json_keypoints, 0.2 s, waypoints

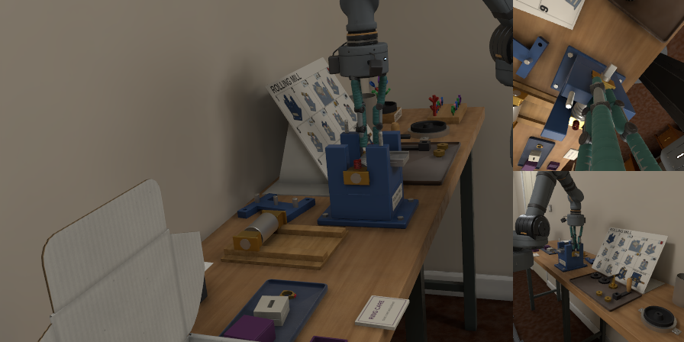R 446 46 149, 0 4 -100, -30 -95 -4, 22. Base. Camera 82 1393 511, 41 -87 -28, -91 -39 -12
{"arm": {"points": [446.2, 41.2, 269.3, 452.7, 66.4, 150.3, 440.2, 26.5, 148.5]}, "base": [0.0, 0.0, 0.000]}

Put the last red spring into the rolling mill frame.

{"arm": {"points": [446.4, 41.2, 273.3, 452.1, 67.0, 154.3, 440.8, 25.9, 152.5]}, "base": [0.0, -0.5, 0.000]}
